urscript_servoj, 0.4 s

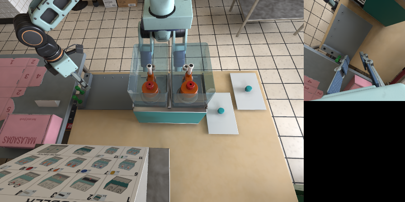R joints 12 48 -42 76 32 69 -14, 501 -350 240, 0 1 -100, 68 73 1, 42. Torso joints 348. Base. Camera 829 21 780, -41 -9 -91, -5 100 -7
servoj([0.2163, 0.8362, -0.7294, 1.3295, 0.5668, 1.1970, -0.2417])
rq_move(178)
set_torso([0.348])
set_base([0.000, 0.000, 0.0000])

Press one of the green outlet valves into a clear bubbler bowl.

servoj([0.4214, 1.0701, -0.6966, 1.0482, 0.6527, 1.2229, -0.0952])
